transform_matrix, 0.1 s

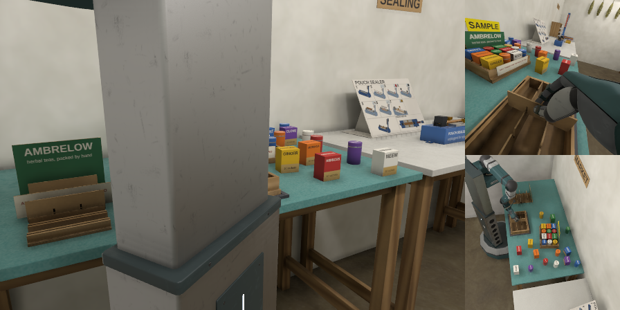R 101 -343 83, 41 -32 -85, -52 -85 7, 0, tips 16 41 123, 21 56 124, 4 56 124. Base. Camera -355 360 322, 49 -83 -25, -86 -51 0
matrix: 0.744 -0.524 0.415 0.101 -0.417 -0.849 -0.325 -0.343 0.522 0.069 -0.850 0.083; gripper: 0.000; thumb: 0.016 0.041 0.123; index: 0.021 0.056 0.124; middle: 0.004 0.056 0.124
base: 0.000 0.000 0.000

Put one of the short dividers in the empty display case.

matrix: 0.743 -0.524 0.416 0.101 -0.413 -0.848 -0.332 -0.343 0.527 0.075 -0.847 0.075; thumb: 0.016 0.045 0.122; index: 0.021 0.052 0.123; middle: 0.004 0.054 0.123
